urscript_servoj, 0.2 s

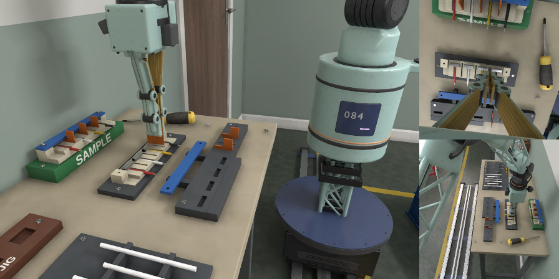R joints 38 40 101 0 39 -128, 645 -488 71, 0 0 -100, -100 1 0, 1. Torso joints 66. Base. Camera 1170 -202 336, -85 -27 -46, -29 96 -2
servoj([0.6701, 0.6965, 1.7563, -0.0035, 0.6878, -2.2272])
rq_move(253)
set_torso([0.066])
set_base([0.000, 0.000, 0.0000])

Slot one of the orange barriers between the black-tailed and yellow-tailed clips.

servoj([0.6702, 0.6988, 1.7569, -0.0033, 0.6852, -2.2275])
rq_move(255)
set_base([0.000, 0.000, 0.0001])
